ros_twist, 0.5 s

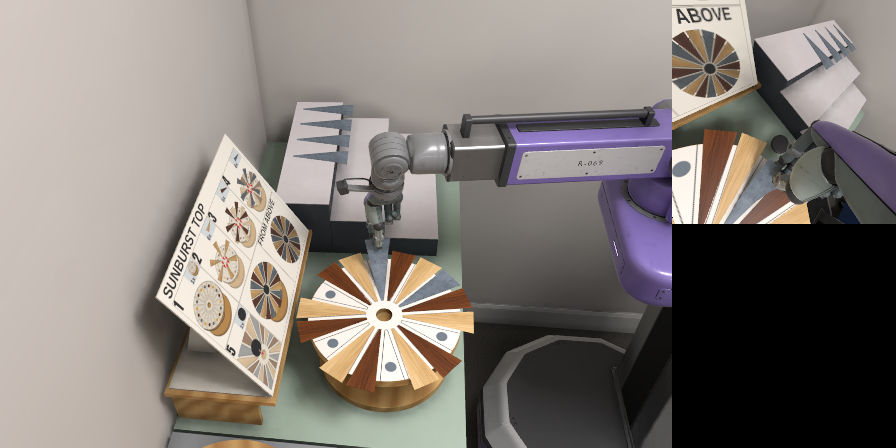R 609 106 192, -10 41 -91, 23 -87 -43, 0, tips 15 42 122, 23 53 121, 6 52 123, -8 29 64, -17 31 56. Base. Camera 544 1002 1109, 12 -71 -69, -99 -12 -4

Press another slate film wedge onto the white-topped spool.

twist: {linear: {x: 0.004, y: -0.021, z: -0.071}, angular: {x: 0.00, y: 0.00, z: 0.00}}
gripper: {position: 0.000}
thumb: {thumb_x: 0.000, thumb_y: -0.005, thumb_z: 0.003}
index: {index_x: -0.001, index_y: 0.002, index_z: 0.001}
middle: {middle_x: 0.000, middle_y: 0.003, middle_z: 0.003}
ring: {ring_x: 0.000, ring_y: 0.000, ring_z: 0.000}
little: {little_x: 0.000, little_y: 0.000, little_z: 0.000}
cmd_vel: {linear: {x: 0.000, y: 0.000}, angular: {z: 0.000}}
